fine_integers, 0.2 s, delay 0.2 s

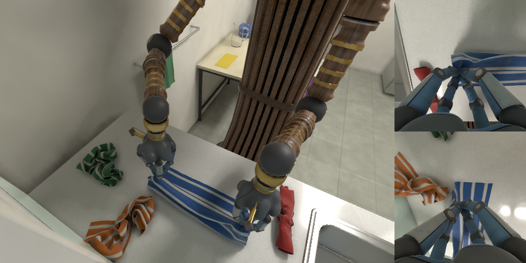R 715 -113 1024, 20 2 -98, -79 60 -15, 0, tips 0 -5 181, 11 4 181, -1 13 181, -16 3 181. L 665 246 1026, 20 3 -98, 78 -60 14, 0, tips 0 11 180, 14 -2 180, 2 -9 182, -9 0 180. Camera 936 250 1701, -53 -40 -75, -61 79 0
71499,-11298,102378,-13201,26346,-1030,0,0,-509,18150,1065,378,18062,-118,1303,18108,-1611,297,18054,66473,24610,102618,27406,13651,3018,32,0,1131,17985,1383,-183,18037,180,-861,18230,-900,17,18026

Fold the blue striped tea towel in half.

75588,-10708,103786,-13171,26313,-1031,0,0,1638,16929,-1637,45,16276,-19,-1456,16323,1090,-28,16401,69716,25088,103678,27386,13650,3059,0,0,-699,16890,-1261,38,16355,-49,2017,16423,1696,38,16279
